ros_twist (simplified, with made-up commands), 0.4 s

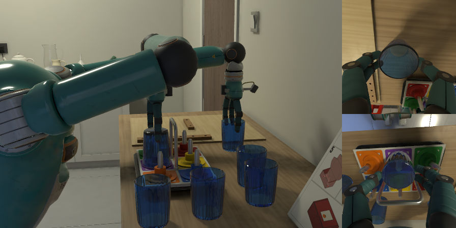R 391 50 125, 0 -1 -100, -1 100 -1, 68, tips 0 -45 145, 12 41 147, -12 41 147. L 665 240 88, 0 0 -100, 2 -100 0, 75, tips 0 47 145, 12 -45 146, -12 -45 146. Base. Camera 296 -1071 436, 12 97 -22, 99 -12 -1

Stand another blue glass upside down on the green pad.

right_twist: {linear: {x: 0.006, y: -0.009, z: 0.074}, angular: {x: 0.13, y: 0.00, z: -0.04}}
right_gripper: {position: 0.079}
right_thumb: {thumb_x: 0.000, thumb_y: -0.007, thumb_z: 0.000}
right_index: {index_x: 0.000, index_y: 0.015, index_z: 0.000}
right_middle: {middle_x: 0.000, middle_y: 0.015, middle_z: 0.000}
left_twist: {linear: {x: -0.001, y: 0.000, z: -0.001}, angular: {x: 0.00, y: 0.00, z: 0.00}}
left_gripper: {position: 0.057}
left_thumb: {thumb_x: 0.000, thumb_y: -0.009, thumb_z: 0.000}
left_index: {index_x: 0.000, index_y: 0.006, index_z: 0.000}
left_middle: {middle_x: 0.000, middle_y: 0.006, middle_z: 0.000}
cmd_vel: {linear: {x: 0.000, y: 0.000}, angular: {z: 0.000}}
